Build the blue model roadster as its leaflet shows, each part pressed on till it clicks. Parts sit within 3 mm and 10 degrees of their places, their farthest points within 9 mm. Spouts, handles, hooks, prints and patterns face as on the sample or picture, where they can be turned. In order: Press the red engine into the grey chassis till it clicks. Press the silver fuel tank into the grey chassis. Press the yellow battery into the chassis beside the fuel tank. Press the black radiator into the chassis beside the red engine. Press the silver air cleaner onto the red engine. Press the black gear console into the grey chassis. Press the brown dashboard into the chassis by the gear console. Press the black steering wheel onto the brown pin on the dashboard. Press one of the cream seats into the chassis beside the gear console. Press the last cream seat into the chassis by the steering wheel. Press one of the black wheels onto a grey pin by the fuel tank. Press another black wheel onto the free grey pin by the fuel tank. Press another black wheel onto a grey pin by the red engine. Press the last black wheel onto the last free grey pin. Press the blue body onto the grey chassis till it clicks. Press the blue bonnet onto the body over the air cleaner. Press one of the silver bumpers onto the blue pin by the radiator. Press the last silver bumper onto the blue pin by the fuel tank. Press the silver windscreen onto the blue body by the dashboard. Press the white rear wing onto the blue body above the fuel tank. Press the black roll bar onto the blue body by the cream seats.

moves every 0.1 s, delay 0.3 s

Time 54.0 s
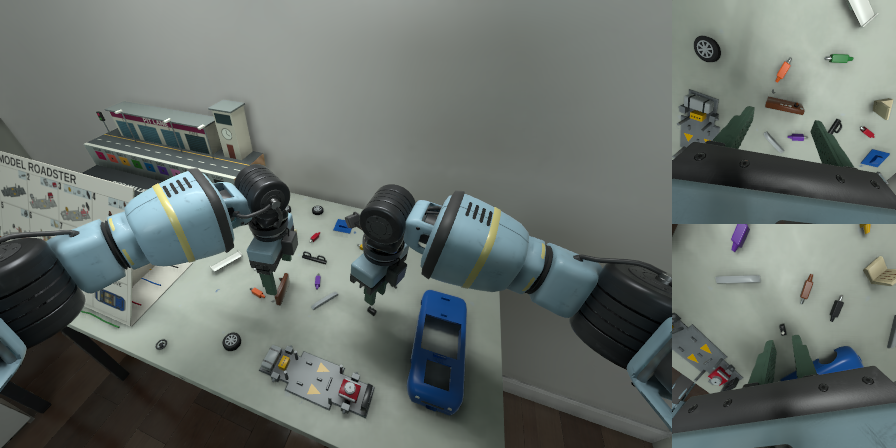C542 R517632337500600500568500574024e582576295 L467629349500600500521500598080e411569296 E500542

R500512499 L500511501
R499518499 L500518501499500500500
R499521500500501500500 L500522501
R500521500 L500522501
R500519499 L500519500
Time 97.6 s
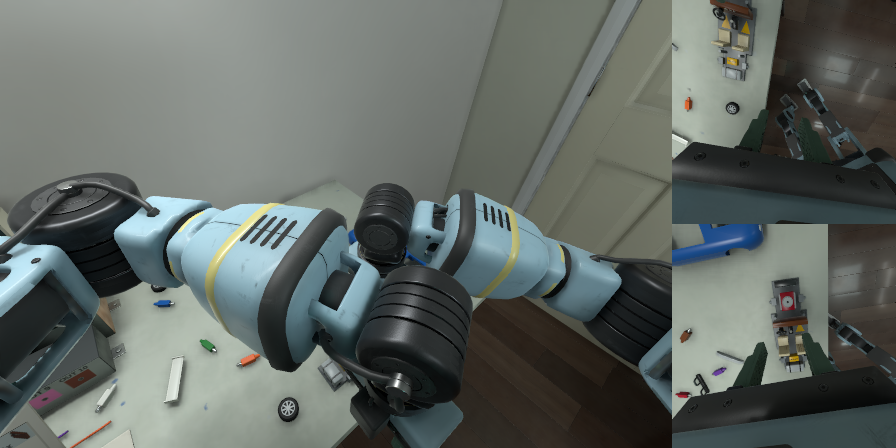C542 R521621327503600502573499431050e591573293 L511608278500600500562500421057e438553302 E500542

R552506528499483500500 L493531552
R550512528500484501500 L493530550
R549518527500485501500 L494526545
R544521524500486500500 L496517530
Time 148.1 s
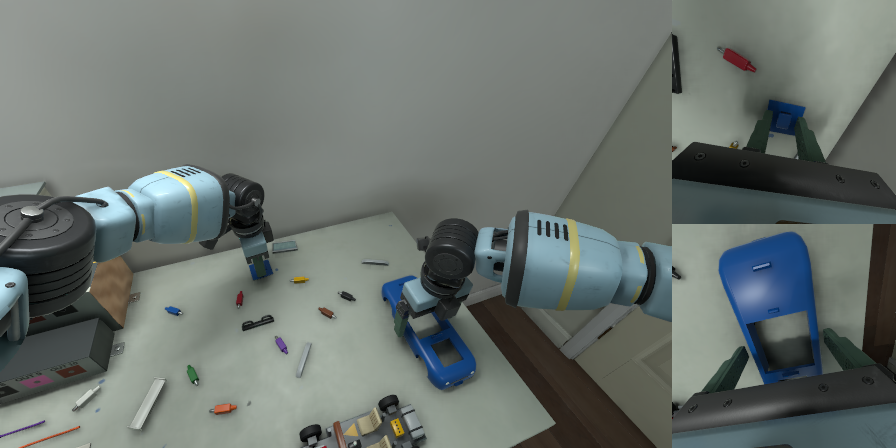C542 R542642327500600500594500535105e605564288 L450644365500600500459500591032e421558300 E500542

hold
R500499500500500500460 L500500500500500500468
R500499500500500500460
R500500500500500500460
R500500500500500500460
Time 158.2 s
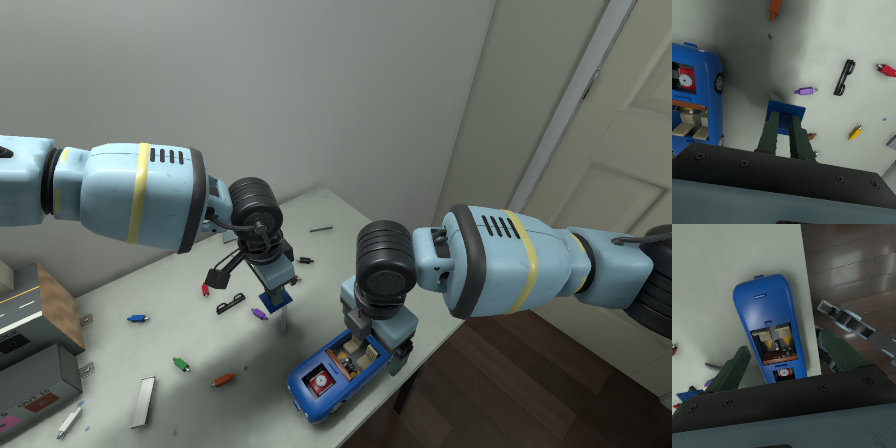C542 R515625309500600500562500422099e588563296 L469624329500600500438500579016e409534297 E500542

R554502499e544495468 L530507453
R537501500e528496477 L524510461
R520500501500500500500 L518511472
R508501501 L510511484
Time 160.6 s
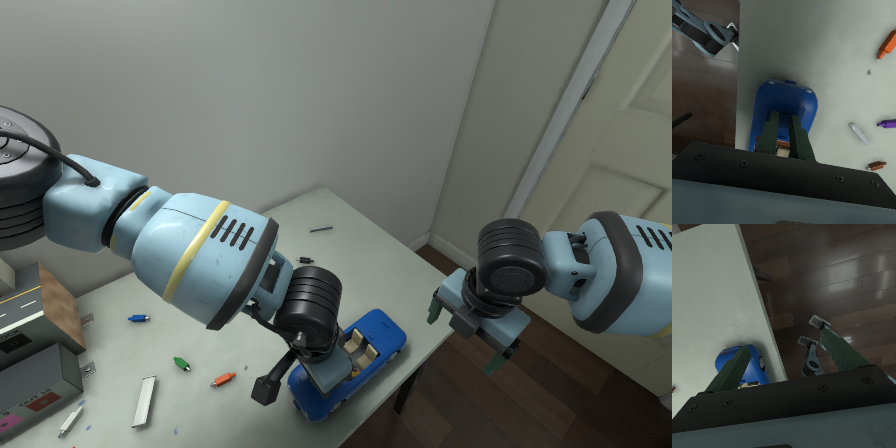C542 R549625309500600500562500422099e619559278 L490633298500600500437500578016e426536301 E500542

R500499500 L500499500499500500509
hold
hold
hold
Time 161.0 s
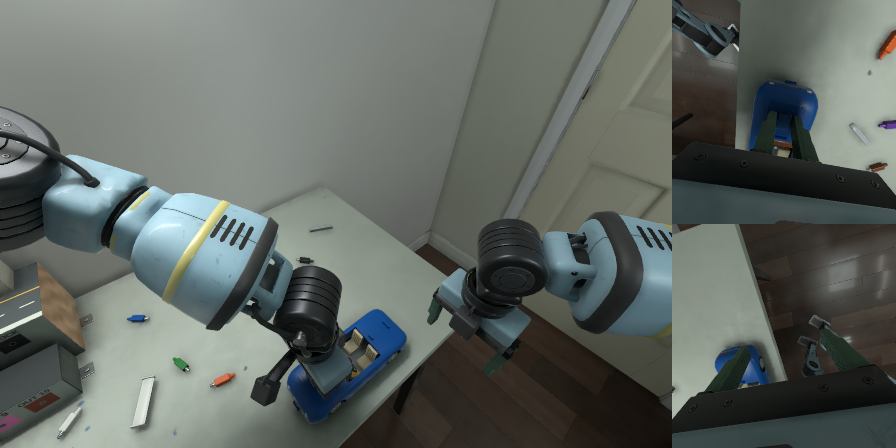C542 R549624309500600500562500422099e619559277 L489633297500600499437501578026e425536301 E500542

hold
L500499500
L499496500
L498491502
L493486509
L486482517500501500500e484486495
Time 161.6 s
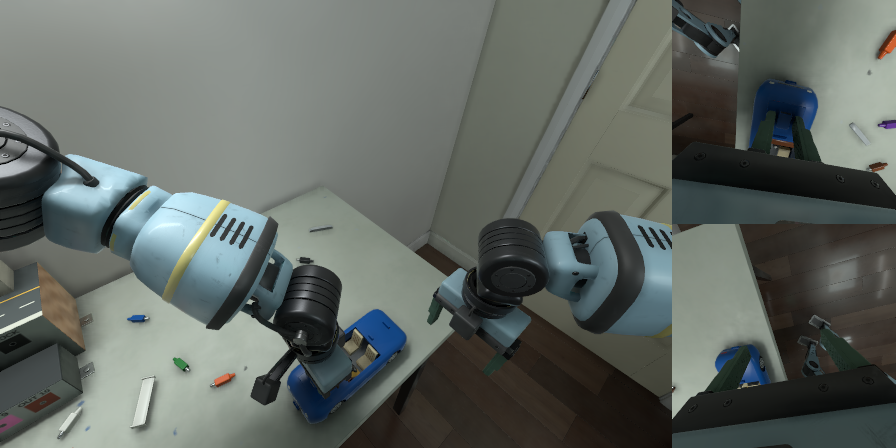C542 R549624309500600500562500422099e619559278 L489633298500600499437501578025e425535301 E500542

L476481528
L468482538500501500500
L463486545500502500500
L460491549500502500500
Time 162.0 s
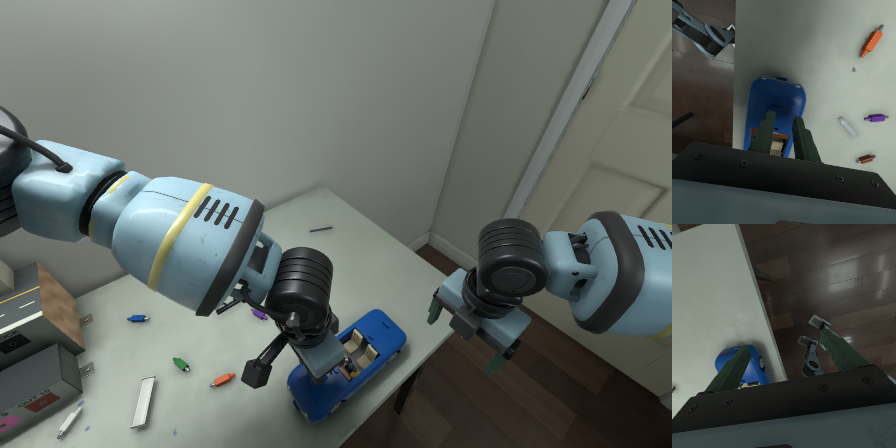C542 R549624309500600500562500422099e619559278 L485626303500600499438501579025e417530299 E500542

L459495550500502501500
L459499549501502501500e484506495
L459503550501502500500e489509497
L460507549500502500500
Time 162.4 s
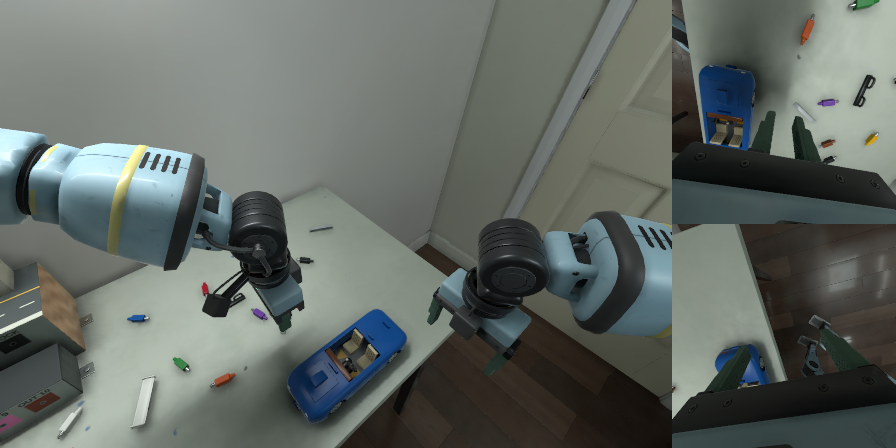C542 R549624309500600500562500422099e619559278 L470621321501600499440501580025e407530296 E500542

L462510546500502500500
L466512541501502500500
L475510532501502500500
L483508522
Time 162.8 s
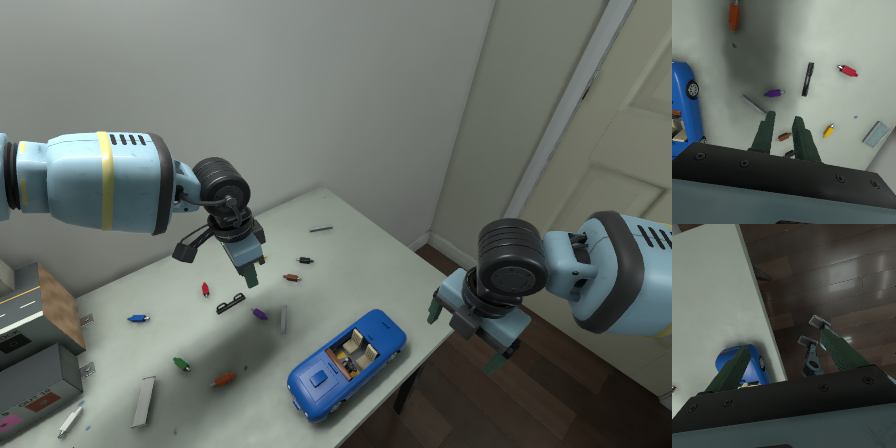C542 R549625309500600500562500422099e619559278 L450623345500600499442501582025e402538295 E500542

L492504511
L498501503
hold
hold
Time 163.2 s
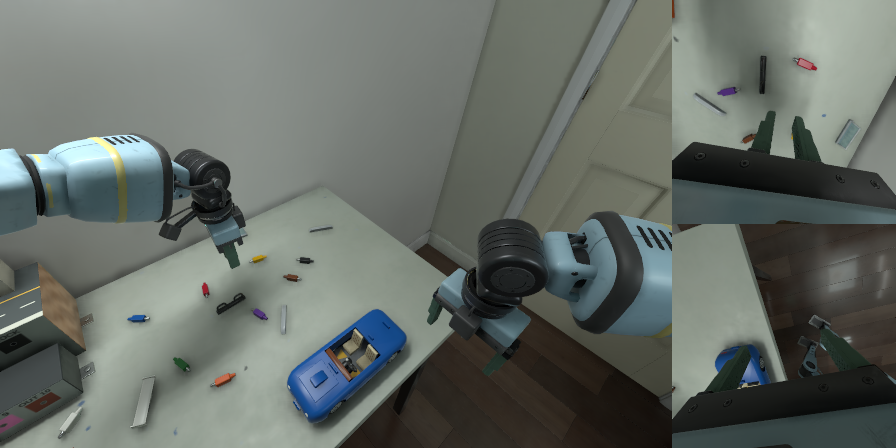C542 R549625309500600500562500422099e619559278 L440627357500600499444501583025e403543296 E500542

B502500496
B508502484
B516505467
B523508452
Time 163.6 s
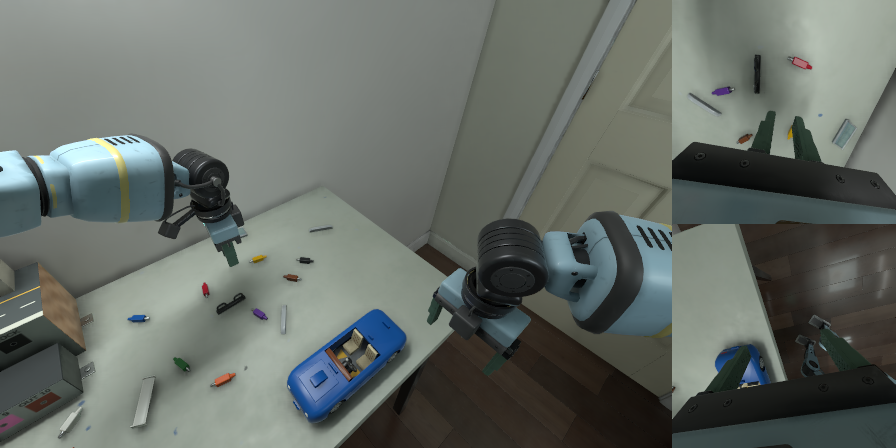C542 R549625309500600500562500422099e619559278 L439627358500600500444500583025e403543296 E500542

B528509442
B531509436
B532509435
B529508440
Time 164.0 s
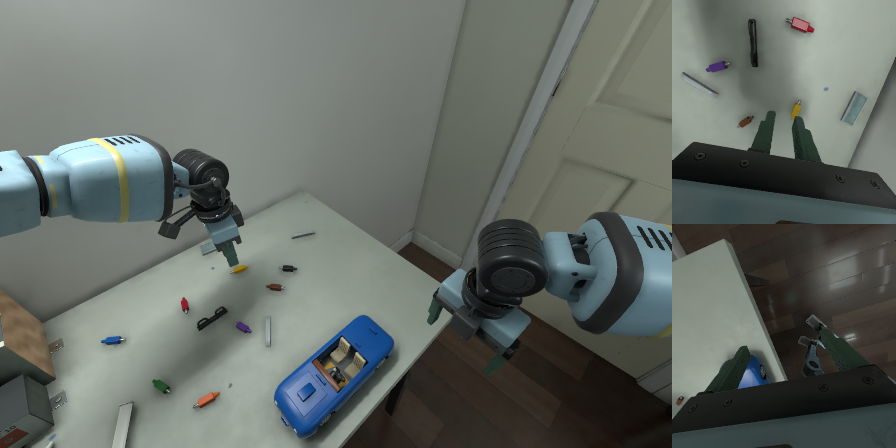C542 R549625309500600500562500422099e620559277 L439627358500600500444500583025e405543300 E500542

B524507450
B517505464
B509503480
hold
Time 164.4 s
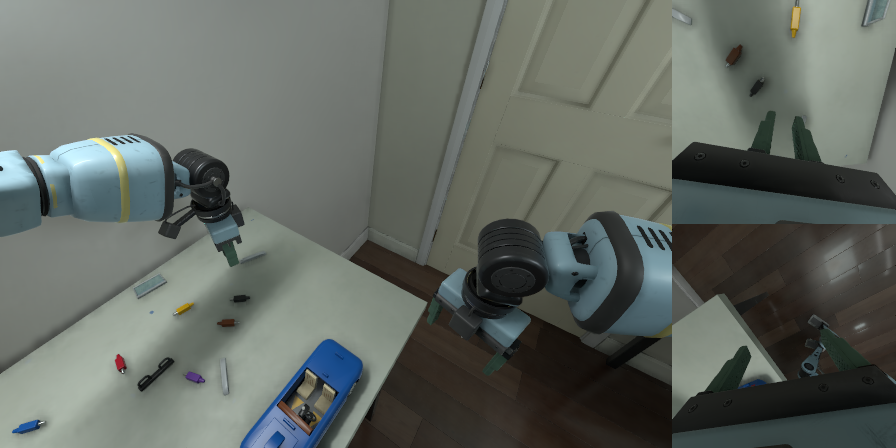C542 R549625309500600500562500422099e620559276 L439627358500600499444501583025e405543298 E500542

hold
hold
hold
hold
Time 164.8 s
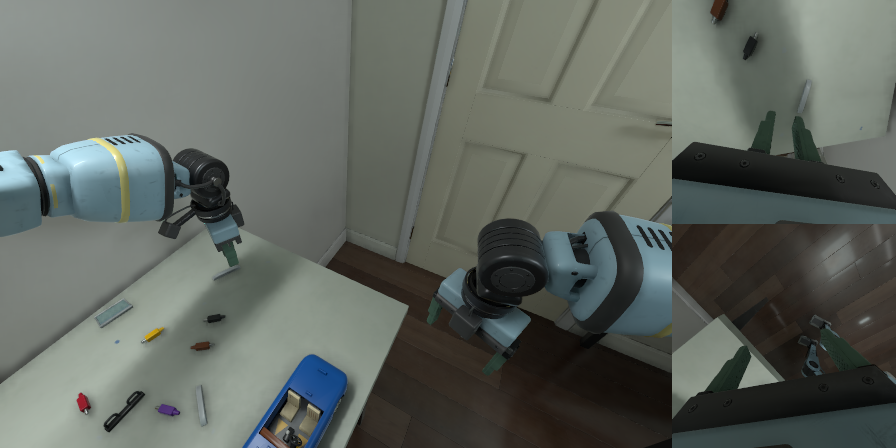C542 R549625309500600500562500422099e619559278 L439627358500600500444500583025e403543296 E500542

hold
hold
R493498497500499500507 L496503503
R485497494500498500500 L492506507
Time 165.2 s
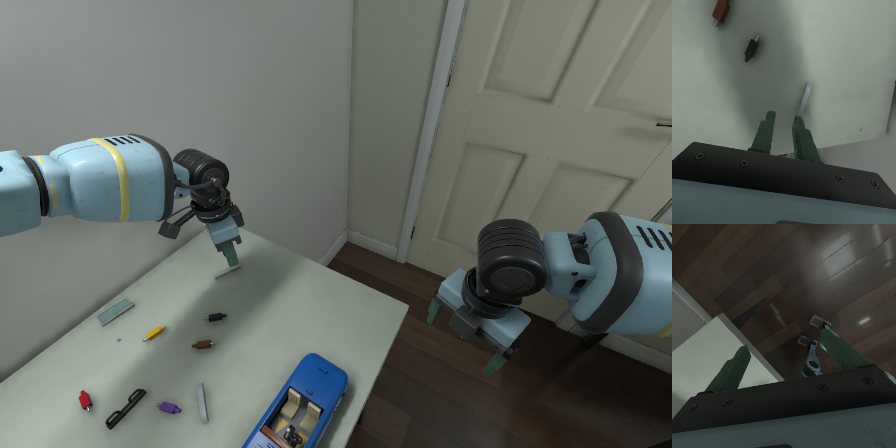C542 R549625309500600500562500422099e619559278 L439627358500600500444500583025e403543296 E500542

R472495490500496500500 L487510510
R459492485500494500500 L484512512500499500500
R449492480500492500500 L487511510
R442493478500491500500e453501531 L492507507
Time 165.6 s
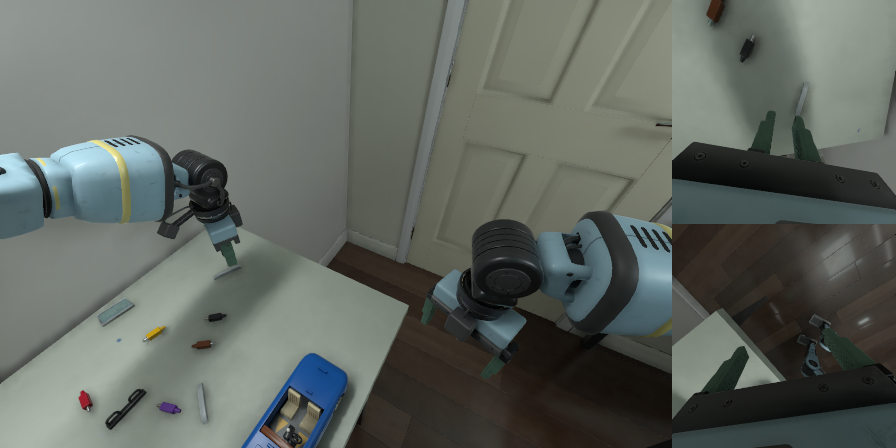C542 R546624308500600500563500423106e617559279 L437628359500600500444500583025e404544296 E500542

R440496477500491500500e446501530
R440499477500491500500e442505525 L499500501
R440504476500491500500e439509519
R441508477500491500500e438510513
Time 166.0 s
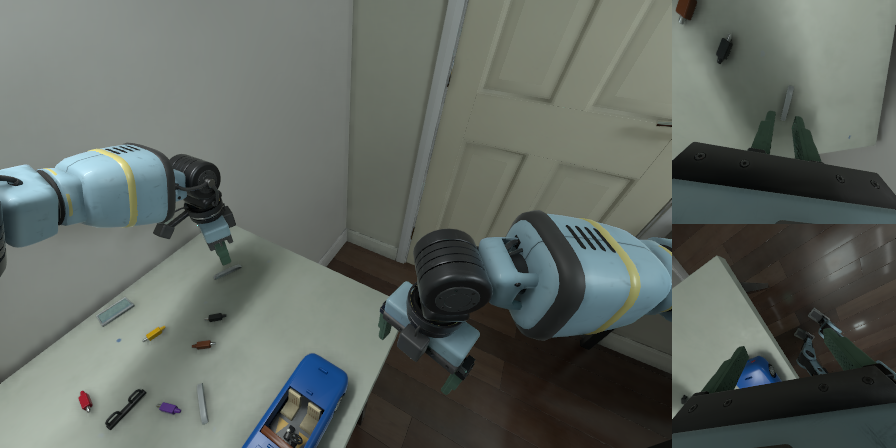C542 R521620298500600500573500432106e595561294 L432633363500600500443500582025e406549297 E500542

R442511478500491500500e439510508 L500501500
R447512480500492501500e445510503
R463510486500495501500
R480506492500497501500
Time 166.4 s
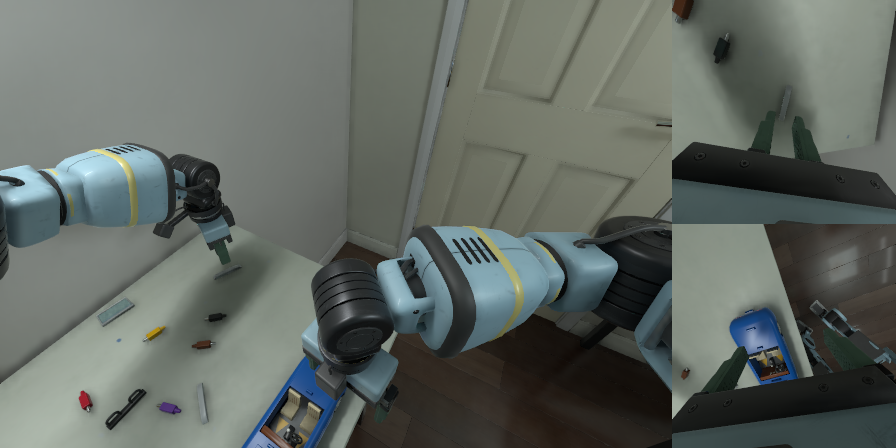C542 R495623288501600500582499443106e567565301 L432633364500600500443500582025e406549297 E500542

R493502497
hold
hold
hold
